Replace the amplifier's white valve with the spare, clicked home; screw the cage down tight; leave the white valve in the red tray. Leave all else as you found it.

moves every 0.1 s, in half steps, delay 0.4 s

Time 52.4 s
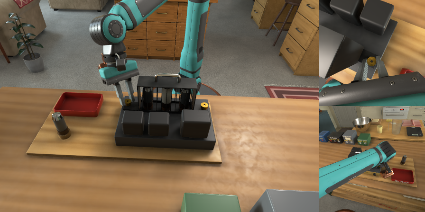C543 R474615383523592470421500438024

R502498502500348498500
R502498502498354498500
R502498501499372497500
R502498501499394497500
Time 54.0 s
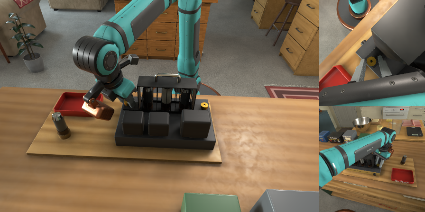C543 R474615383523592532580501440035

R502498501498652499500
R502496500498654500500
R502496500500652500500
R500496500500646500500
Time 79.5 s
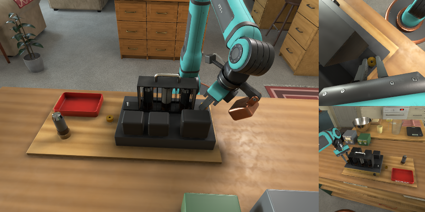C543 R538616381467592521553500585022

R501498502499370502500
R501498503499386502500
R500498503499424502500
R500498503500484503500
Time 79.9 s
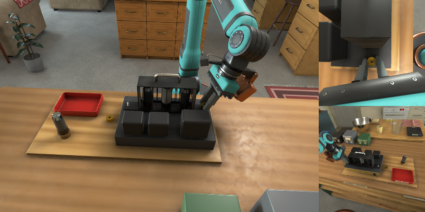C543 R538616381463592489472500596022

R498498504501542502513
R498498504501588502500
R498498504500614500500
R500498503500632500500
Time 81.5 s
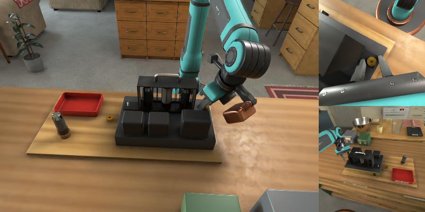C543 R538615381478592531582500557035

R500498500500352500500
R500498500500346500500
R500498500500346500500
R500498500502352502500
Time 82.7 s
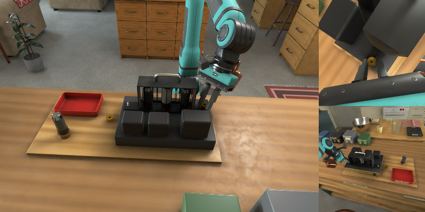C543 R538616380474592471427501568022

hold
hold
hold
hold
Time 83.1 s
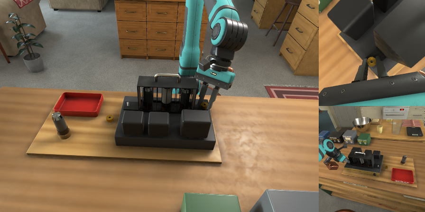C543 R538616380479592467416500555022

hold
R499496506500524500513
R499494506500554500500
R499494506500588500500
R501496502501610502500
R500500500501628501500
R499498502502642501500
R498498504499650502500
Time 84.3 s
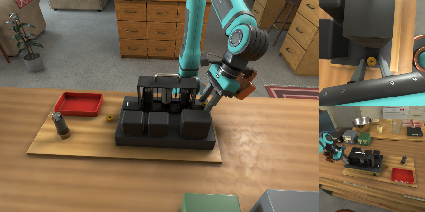C543 R538615381462592495487500599035

R501498504500610500500
R499496504500554500500
R500498503500492500465
R501498503500430500500
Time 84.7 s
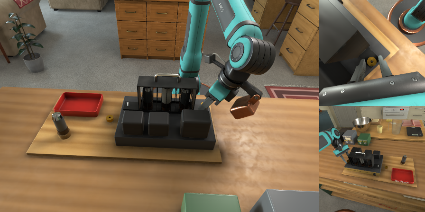C543 R538615381470592525564500577035

R501498503500388500500
R500496500500362500500
R499496499500350500500
R500496500500346500500
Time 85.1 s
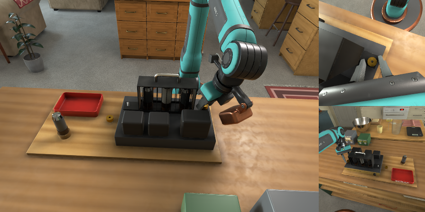C543 R538615381478592532583500556035

R501496502500346500500
R500498502500352500500
R502498502500360500500
R501498503499374502500
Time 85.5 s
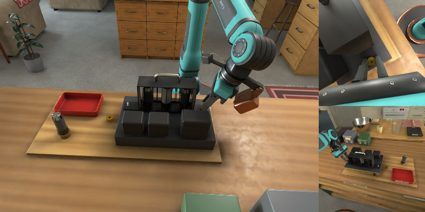C543 R537615381462592509523500597022

R501498503499390502500
R502496504500426503500
R500496506501484501500
R499496506501544502513
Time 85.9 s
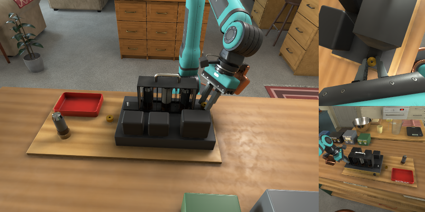C543 R538615380468592478445501583022

R499496506500590500500
R501496504500616500500
R499500501500634500500
R501500503500644500500
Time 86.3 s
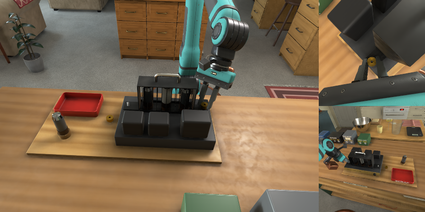C543 R538615380477592468419500558022

R498498504500652500500
R499498504500654500500
R500496504500654502500
R501498504502650502500
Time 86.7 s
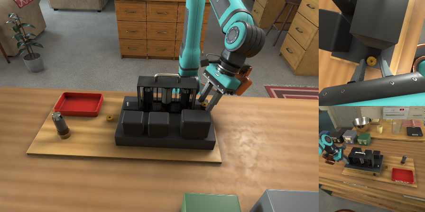C543 R538615381464592488468500595035

R500498504501632502500
R500498503500604500500
R499498504500544500500
R500496503500482500465
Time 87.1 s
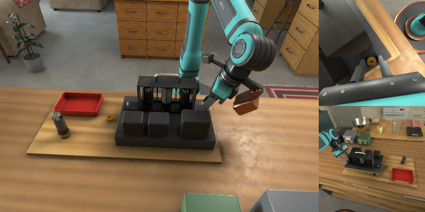C543 R538615381467592519550500587035

R501498503500422500500
R500498500500384500500
R500498500500362500500
R500498500500350500500
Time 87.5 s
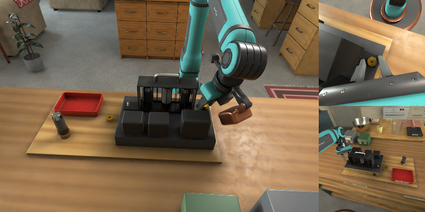C543 R538615381480592533586500551034

R500498500500346500500
R501498502501346502500
R502498502500352502500
R502498502502360502500
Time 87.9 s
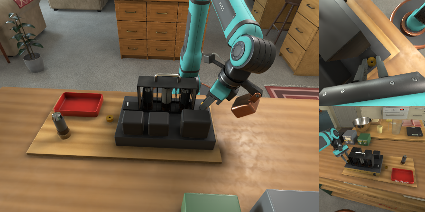C543 R537615381465592516542500591024

R501498503501376503500
R501498503501394503500
R500498503502426501500
R501498504501458501500
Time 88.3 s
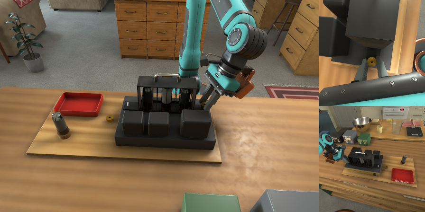C543 R537615381465592484461501592024

hold
R501498504
hold
hold
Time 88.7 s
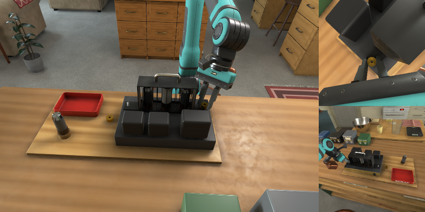C543 R538615380478592468419501558024

R501498504501524502511
R499498503501552502500
R499496503501588502500
R498498501500610500500
R499498501500630500500
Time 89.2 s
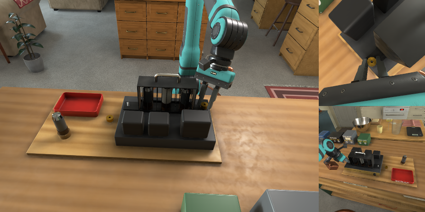C543 R538615380479592467416501555024

R499498504500642500500
R500498504500650500500
R501498504500654502500
R500498506500652502500
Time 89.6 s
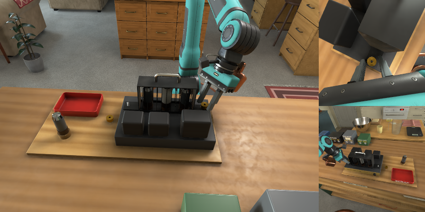C543 R538615381467592480450500586035

R499496504500648502500
R500496504500632500500
R499496503500608500500
R500498503501554501500
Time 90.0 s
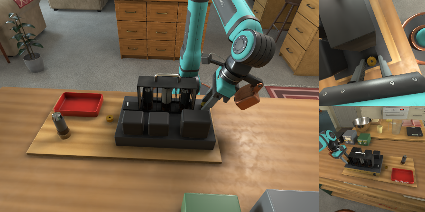C543 R538615381463592511529500596035

R500498503502492501465
R501498503500430500500
R501498503500388500500
R499498502500362500500
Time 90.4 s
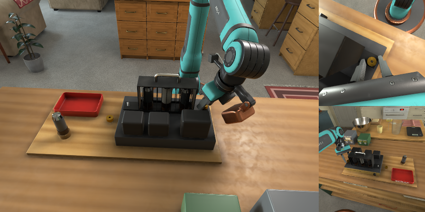C543 R538615381479592532584500554035

R500498500500348500500
R500498500502344499500
R500498500502344499500
R500498500502350502500
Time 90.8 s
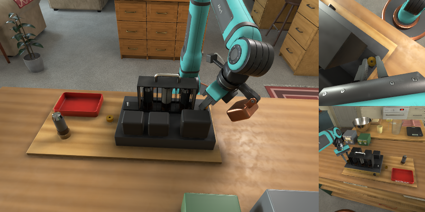C543 R538615381469592523561501579022

R500498500502358502500
R500498500501370502500
R499498502501386503500
R499498502500424503500
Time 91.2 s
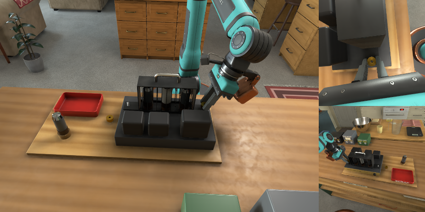C543 R538615381462592492482501598022

R499498501501484501500
R500498503501542502513
R500498503501588502500
R500498503501614502500
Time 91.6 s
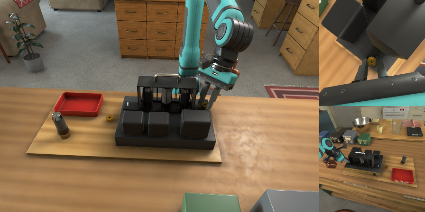C543 R538615380476592469422501563022

R499498504501632501500
R499498504499642502500
R498498504499650502500
R499496504500656502500
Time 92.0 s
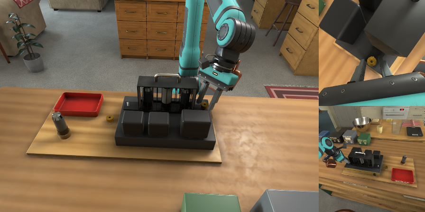C543 R538615381470592475437500577035

R500496504500656500500
R501496504500650500500
R501498506501630502500
R501498504501602502500
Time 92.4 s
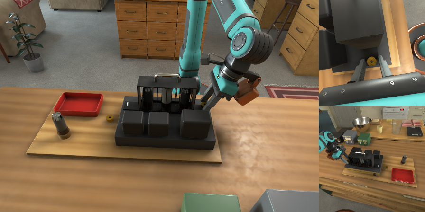C543 R538615381462592503509500600035

R500498503501544501500
R499496502500482500465
R499498502500424500500
R499498502500386500500
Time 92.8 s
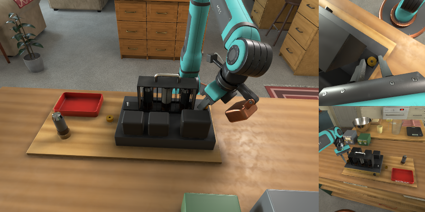C543 R538615381476592530578500563035

R499498502500362500500
R500498500500350500500
R500498500500346500500
R500498500502346499500
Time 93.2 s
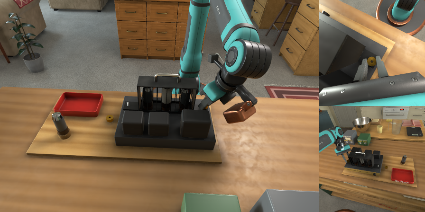C543 R538615381473592528573500569024

R500496500502352502500
R500494500502358502500
R500492500501376503500
R499490502501394503500
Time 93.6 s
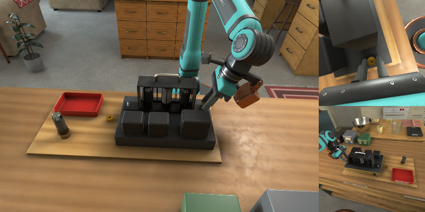C543 R538615381461592499501501600024

R499488502500426503500
hold
hold
hold
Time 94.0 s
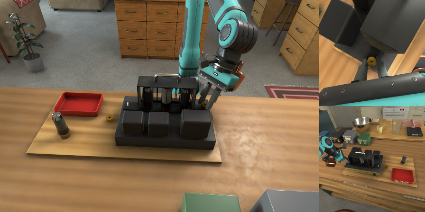C543 R538615380472592473432501573024

hold
hold
R501494502
R501488502
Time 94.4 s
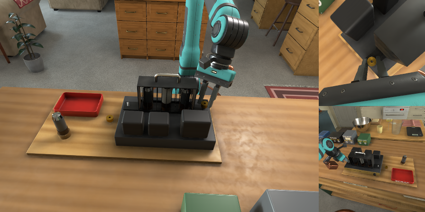C543 R538614380479592467416500555024

R501472502
R504454502
R517434504
R535426503
R556446502
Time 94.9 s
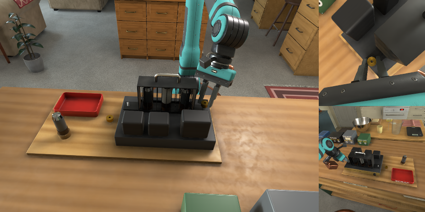C543 R538613380479592467416500554024

R572484501
R575542502
R570592502
R554624503
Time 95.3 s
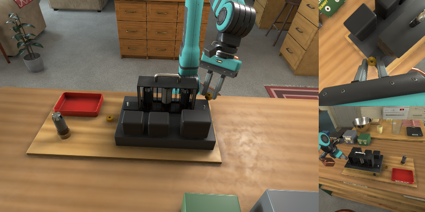C543 R541604381479592467416500555024

R537632502
R521614503
R509590503
R502556503
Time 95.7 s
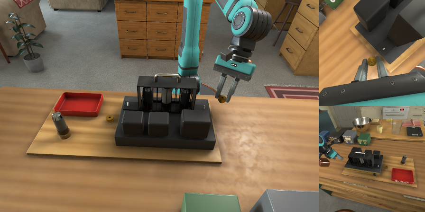C543 R552610380478592467416500555024

R501530502
hold
R501502502500500500511
hold
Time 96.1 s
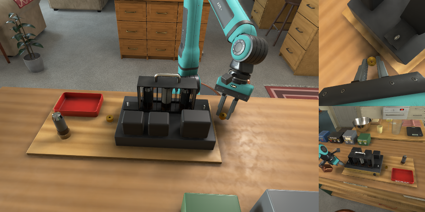C543 R556628380479592467416500555024

hold
hold
hold
hold
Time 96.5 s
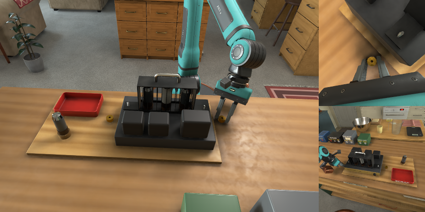C543 R556631380479592467416500554035

hold
hold
R498498501
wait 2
R500486500
R501468502
R501436502
R499408503
R495380503500502500500
R488362503502506499500
R469358503505516497500
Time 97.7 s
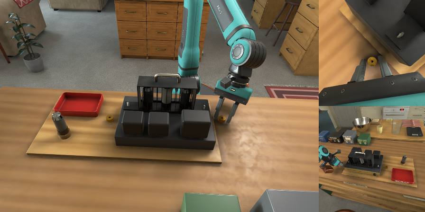C543 R556630380479592467416500554035

R447366504510530493500
R417382506514546488500
R393396507517562482500
R376406508517572480500
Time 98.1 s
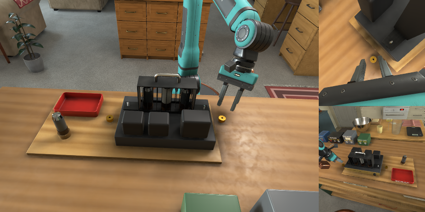C543 R556613380479592468417500555035

R367414509518578476500
R363420507516580474500
R364428508513582473500
R372442505509578473500
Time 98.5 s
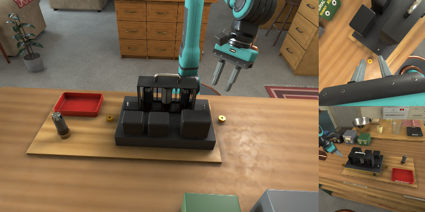C543 R545594381479595478430501571035

R388456504507570475500
R411474503503554480500
R437486503502538486500
R464494502500522494500
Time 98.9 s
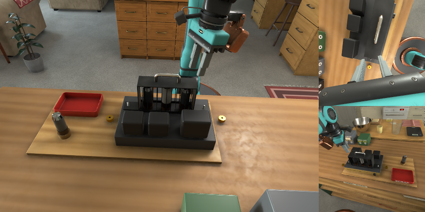C543 R524581382487599494466501594035

hold
hold
hold
R500498502
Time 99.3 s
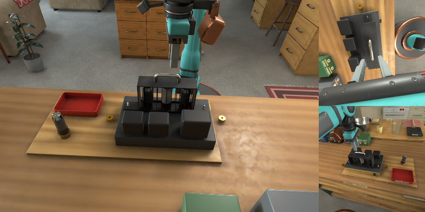C543 R508575382499600500499500600035

hold
R500504502500500500497
R500512502
R500530502500502500497
R500552502
R500566502
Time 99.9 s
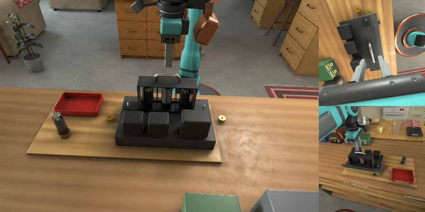C543 R506575382500600500503500600035

R500566502
R500554502
R500536502
R500520502
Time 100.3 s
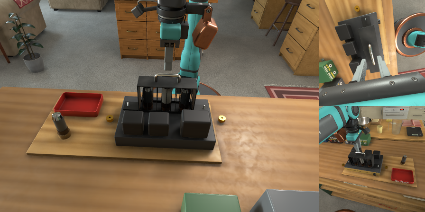C543 R506579382500600500504500600031

hold
hold
hold
R502498502500500500470
